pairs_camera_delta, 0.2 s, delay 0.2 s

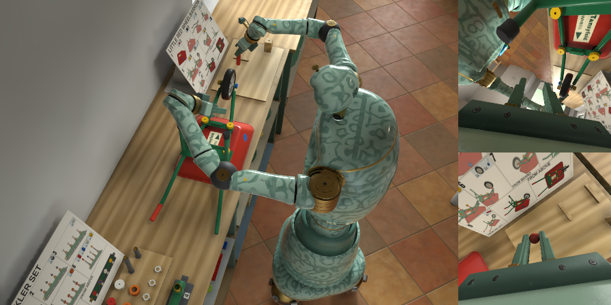R 47 -459 2087, -39 33 86, 63 -59 51, 20. L -37 -157 1657, 65 4 76, -71 -32 63, 35. Base. Camera 2391, 0 -59 -80

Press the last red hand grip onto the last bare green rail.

R: position x=+41 y=+62 z=-96 rotation rx=-8.7 ry=+1.5 rz=+4.7 grip=-20 | L: position x=+0 y=+0 z=+0 rotation rx=+0.0 ry=-0.1 rz=+0.0 | base forward=+0 left=+0 turn_left=+0.0
